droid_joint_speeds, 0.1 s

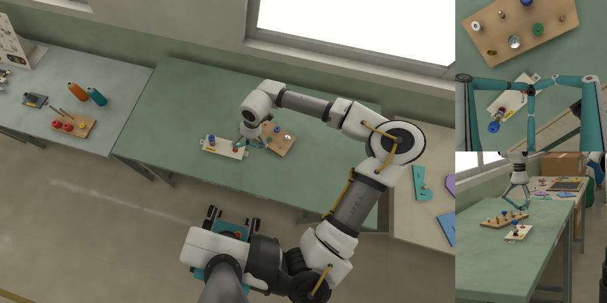R joints 122 19 -116 100 -66 72 56, 458 29 966, 0 0 -100, -97 -26 0, 12, tips 0 -11 166, 10 6 167, -12 7 167. Torso joints 305. Camera 94 10 1805, 34 10 -93, 28 -96 0

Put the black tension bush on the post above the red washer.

[-0.02, -0.17, 0.01, -0.05, 0.03, -0.06, 0.22, 1.00, 0.000, 0.000, 0.000, 0.000, 0.000, 0.000, 0.000, 0.000, 0.000, 0.000]
